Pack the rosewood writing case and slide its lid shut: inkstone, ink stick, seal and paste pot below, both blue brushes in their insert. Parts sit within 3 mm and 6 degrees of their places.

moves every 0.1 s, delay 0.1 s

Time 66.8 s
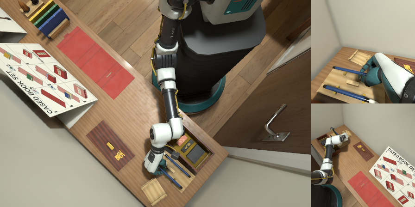C581 R509760218540582459429500429000t515535624i516555626m507545562r490542556l478542551e510724336

hold
R500504501499501499500
R500509501498501498500
R500511502
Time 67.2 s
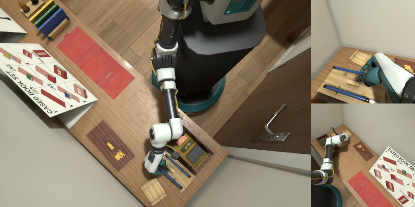C581 R509760218541582459429500429000t515535624i516555626m507545562r490543556l478542551e510724336

R501507501
R501505501
hold
hold
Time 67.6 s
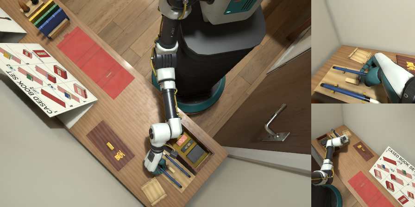C581 R509764218542581458429500429000t515535624i516555626m507545562r490543556l478542551e510724336

R501499501t503514496i502487495
hold
hold
hold
